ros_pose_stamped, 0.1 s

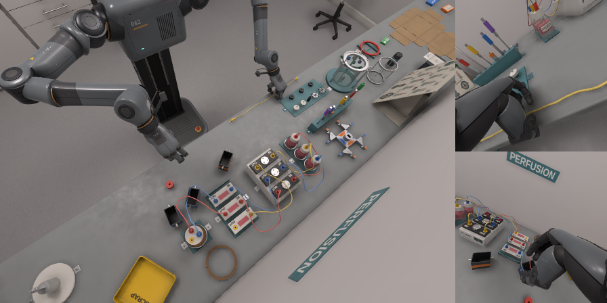R 603 -175 1077, 1 25 -97, 100 0 1, 33, tips 17 22 124, 26 71 125, 6 71 125, -13 40 67. L 465 474 782, -1 1 -100, -97 -22 0, 9, tips 18 -28 107, 26 -64 109, 6 -44 75, -13 -40 67. Base. Camera 931 -242 1780, -30 27 -92, 57 82 6
right_pose: {position: {x: 0.6027, y: -0.1748, z: 1.0769}, orientation: {x: -0.702, y: -0.701, z: -0.091, w: 0.087}}
right_gripper: {position: 0.0326}
right_thumb: {thumb_x: 0.0170, thumb_y: 0.0221, thumb_z: 0.1239}
right_index: {index_x: 0.0257, index_y: 0.0711, index_z: 0.1246}
right_middle: {middle_x: 0.0056, middle_y: 0.0712, middle_z: 0.1245}
right_ring: {ring_x: -0.0131, ring_y: 0.0405, ring_z: 0.0667}
left_pose: {position: {x: 0.4655, y: 0.4738, z: 0.7816}, orientation: {x: -0.782, y: 0.623, z: 0.004, w: 0.001}}
left_gripper: {position: 0.0091}
left_thumb: {thumb_x: 0.0176, thumb_y: -0.0283, thumb_z: 0.1073}
left_index: {index_x: 0.0255, index_y: -0.0642, index_z: 0.1085}
left_middle: {middle_x: 0.0056, middle_y: -0.0437, middle_z: 0.0753}
left_ring: {ring_x: -0.0131, ring_y: -0.0404, ring_z: 0.0665}
base: {forward: 0.0000, left: 0.0000, turn_left: 0.000}

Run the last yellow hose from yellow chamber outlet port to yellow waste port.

right_pose: {position: {x: 0.6026, y: -0.1753, z: 1.0767}, orientation: {x: -0.702, y: -0.701, z: -0.092, w: 0.087}}
right_gripper: {position: 0.0327}
right_thumb: {thumb_x: 0.0171, thumb_y: 0.0221, thumb_z: 0.1240}
right_index: {index_x: 0.0256, index_y: 0.0717, index_z: 0.1246}
right_middle: {middle_x: 0.0056, middle_y: 0.0720, middle_z: 0.1247}
right_ring: {ring_x: -0.0132, ring_y: 0.0405, ring_z: 0.0668}
left_pose: {position: {x: 0.4656, y: 0.4738, z: 0.7754}, orientation: {x: -0.782, y: 0.623, z: 0.003, w: 0.001}}
left_thumb: {thumb_x: 0.0177, thumb_y: -0.0282, thumb_z: 0.1073}
left_index: {index_x: 0.0255, index_y: -0.0644, index_z: 0.1086}
left_middle: {middle_x: 0.0056, middle_y: -0.0437, middle_z: 0.0754}
left_ring: {ring_x: -0.0131, ring_y: -0.0404, ring_z: 0.0660}
